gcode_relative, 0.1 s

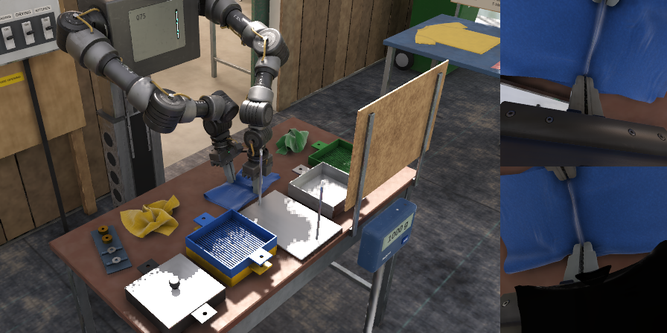R 435 30 16, 25 4 -97, 17 -98 0, 3. L 542 48 15, 0 0 -100, -14 99 0, 2. Base. Camera 1514 -995 1049, -58 60 -55, 72 70 1

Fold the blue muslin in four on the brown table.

T1 G91 G1 X-5.1 Y-0.7 Z0.2 A0.0 B-0.1 C-0.2 S6.1
T2 G91 G1 X-4.8 Y-0.8 Z0.1 A0.0 B0.0 C0.0 S0.0
